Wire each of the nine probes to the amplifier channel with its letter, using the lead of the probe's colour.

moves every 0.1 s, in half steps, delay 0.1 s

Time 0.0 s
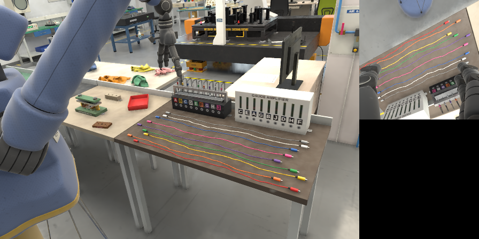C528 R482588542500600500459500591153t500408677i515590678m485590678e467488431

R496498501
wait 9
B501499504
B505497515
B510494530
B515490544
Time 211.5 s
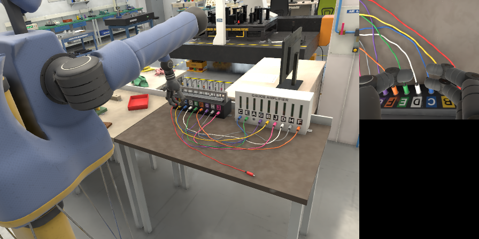C528 R486674617515599492440515579021t500478659i515521660m485521660e517540534

R546498396502526502500
R546498396502526500500
R547498398502528500500e568504416
R547500400500528500500e562498415
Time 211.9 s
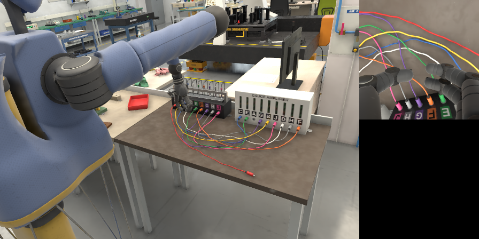C528 R496674595513599493457512589021t500478659i515521660m485521660e534540515

R547498400500528500500
R547500398502528500500
R548498395502528500500
R550500395502528500500e551502397
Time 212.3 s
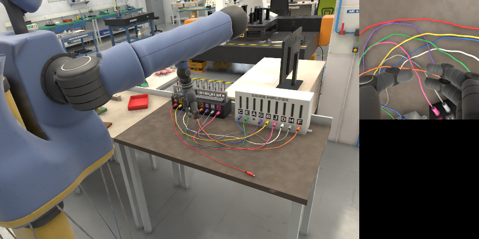C528 R506674576512599492473511596021t500478659i515521660m485521660e544540500

R549498397502526498500
R547498398502526498500
R545498400502526498500
R549498397500528498500e533508390
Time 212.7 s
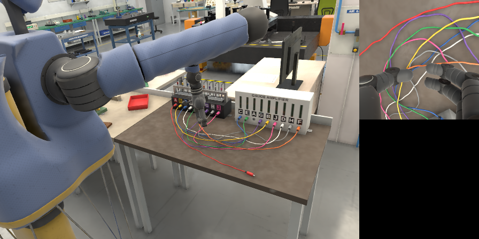C528 R518674551511599492496508600021t500478659i515521660m485521660e556541471

R549498399502528498500e527504388
R549498397502528498500e524506381
R548500395502526498500e518512382
R547498398500526498500e512512385
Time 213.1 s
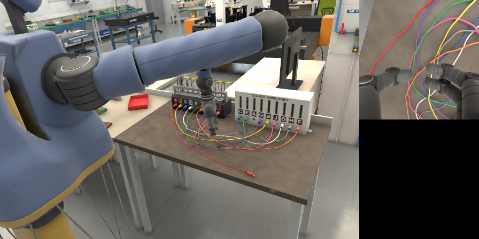C528 R529675529511599492516506599021t500478659i515521660m485521660e562542447

R549498397500528498500e507514379
R549498397502528498500e501518374
R549498397501526496500e496518373
R547500400501526496500e490520382
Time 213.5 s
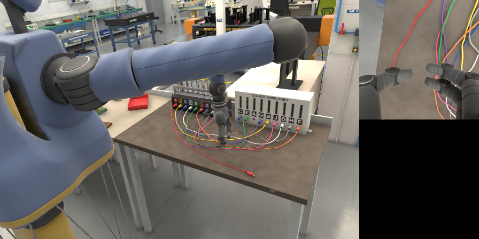C528 R540675508510599492535504593021t500478659i515521660m485521660e562545420

R549504399499528496500e486526383
R549510397499530496500e480540376
R549514397501530496500e474542383
R545520402501528496500e471530393
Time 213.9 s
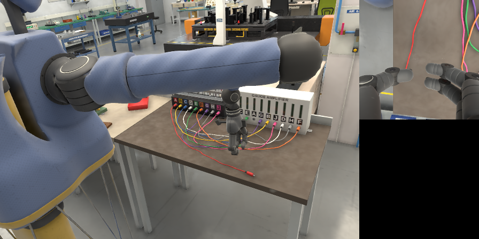C528 R551677486510599490554502584021t500478659i515521660m485521660e559551394

R536520421499524496500e475526419
R525516441499518496500e481520446
R511510470
hold
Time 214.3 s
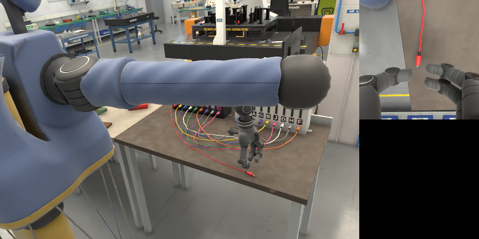C528 R559681470511599489567501575021t500478659i515521660m485521660e555555381

hold
hold
R498496498500502500500
hold
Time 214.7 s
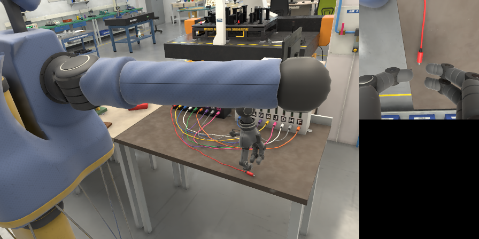C528 R559681470511599489567501575021t500478659i515521660m485521660e555555381

R494506503t500501499i500498499m500499500
R488522512t500505498i500495498m500496499
R480540517t500502499i500498499m500498499
R479552520t500506497i500495498m500495498
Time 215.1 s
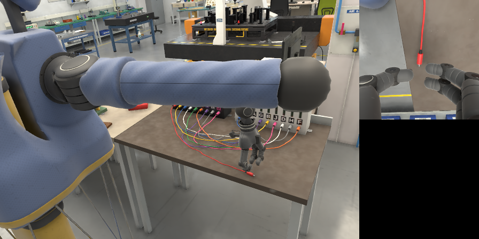C528 R558685471511599489567501574017t500480657i515519659m485519659e556556385

R482550515t500501500i500499500m500499500
R489538508t500504499i500496499m500496499
R494520501t500497503i500503502m500502502
R496506499t500497502
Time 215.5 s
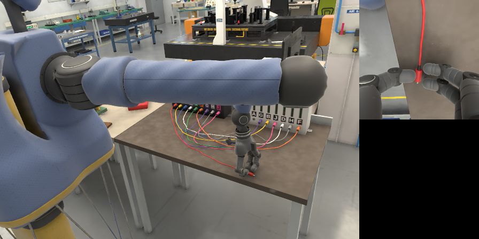C528 R556694474511599488567501574012t500483657i515516659m485517659e558558391

hold
hold
Rt500505500i500496500m500495500
hold
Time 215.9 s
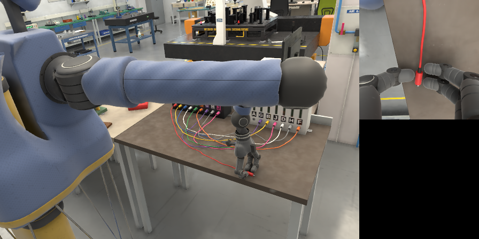C528 R555695474511599489567501574016t500480658i515518660m485519660e558558390

Rt500505500i500495500m500495500
Rt500504500i500496500m500495500
Rt500498500i500496501m500500499
Rt500502498i500498499m500497498
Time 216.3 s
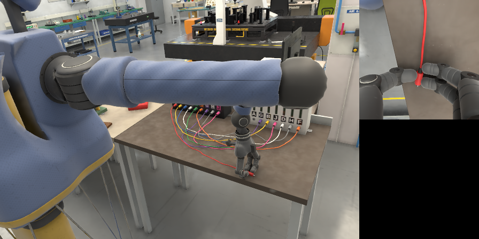C528 R555695474511599489567501574006t500485659i515514660m485514661e558558390

Rt500503498i500498499m500496498
hold
Ri500498499
hold
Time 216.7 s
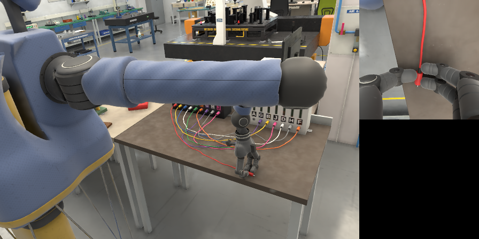C528 R555695474511599489567501574006t500485658i515512660m485513660e558558390

Rt500504498i500497499m500496498
R498490500t500505498m500495498
R498478500500498500500
R498458500500490500500t500506497i500496498m500494498e494486485
R496436503500478500500
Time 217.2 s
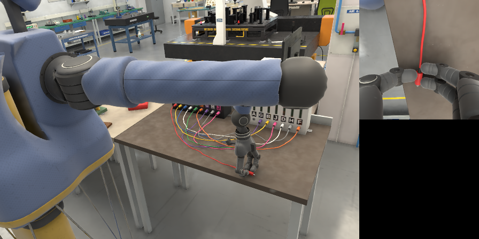C528 R556693474511599489566501575006t500485659i515512660m485514660e557557389

R498426512500468500500t500507496i500495497m500493496
R502432526500464500500
R509450543500462502500
R514468563500460502500t500509495i500494497m500492496
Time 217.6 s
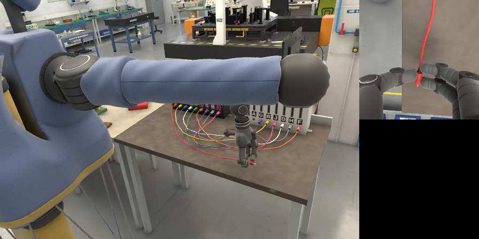C528 R556679478513599493547500588005t500485659i515511659m485513660e557554387

R518484576500460502500e517482558
R519492584500462502500m500491496e519480570
R519494584500462502500t500510494i500494497m500490495
R517494582502462500500
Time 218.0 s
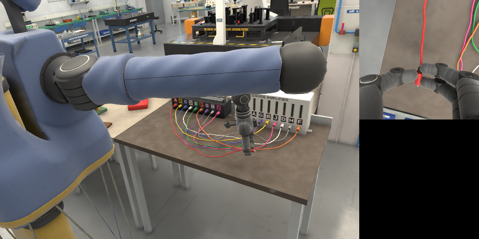C528 R561677494512599496520502598005t500485659i515511659m485513661e560550401

R519494582502462500500
R519494584500460502500t500512493i500493496m500489494e512490565
R520494586500460502500e509486573
R519496584500462500500
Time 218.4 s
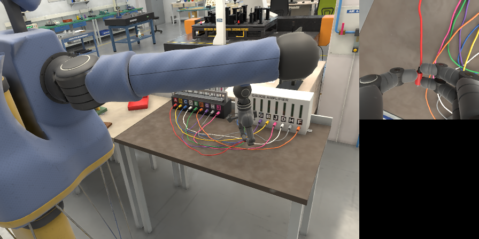C528 R564676510511599499495502600005t500485659i515511659m485513661e562548413

R521496582502462500500t500513492i500491496m500488494
R521492582502462502500
R519494582500460502500t500514491i500490495m500487493e502494575
R519496584500460500500e500494577
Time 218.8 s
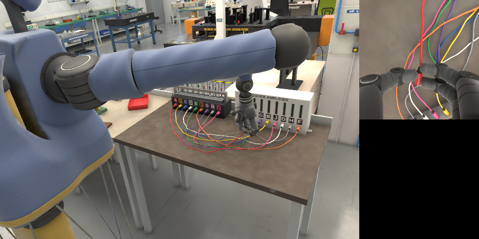C528 R570676530509600502463501593004t500486659i515510659m485514661e563546432

R522494586500462500500t500515490i500490494m500486492e498496577
R521494584500462500500e495496582
R521494584500460500500e492496580
R521498582500462500500t500516490i500489494m500485492e490504580
